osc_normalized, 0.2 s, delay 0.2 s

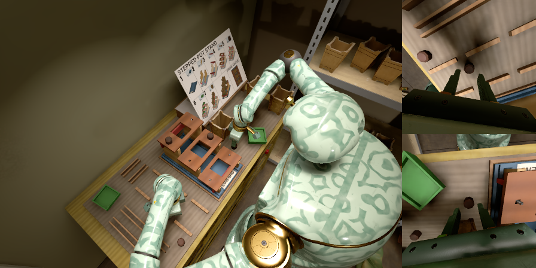R 377 -161 873, 5 1 -100, -15 99 0, 40. L 401 252 876, 0 0 -100, 78 -62 0, 40. Base. Camera 148 371 1739, 37 -44 -82, -79 -61 -3

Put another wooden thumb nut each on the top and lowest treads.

[0.002, 0.000, -0.062, 0.000, 0.000, 0.000, 0.28, -0.002, 0.001, -0.062, 0.000, 0.000, 0.000, 0.28, 0.000, 0.000, 0.000]
